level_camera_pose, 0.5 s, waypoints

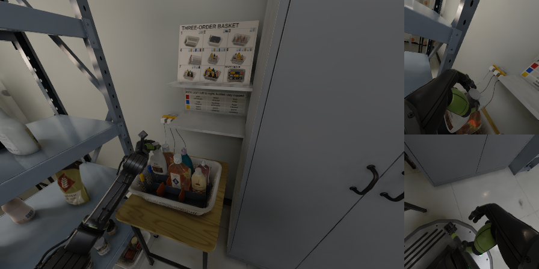R 222 963 -1, -51 86 6, 79 45 41, 55, tips 15 12 124, 24 82 125, 6 82 125, -10 40 66, -21 39 59. L -239 391 574, 43 42 80, 87 4 -49, 26, tips 15 -25 124, 24 -66 125, 6 -67 125, -10 -43 56, -22 -42 51. Base. Head -7 30. Camera 1434, 0 50 87, 100 0 0
R555741250449586506579545541055t500500500i500500500m500500500r500500500l500500500 L440598393543542580587504451026t500500500i500500500m500500500r500500500l500500500 B500500500 E500500

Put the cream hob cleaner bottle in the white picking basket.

Rr500500499 L440609393543543579587504451012t501480494i499509497m500509497r500501500
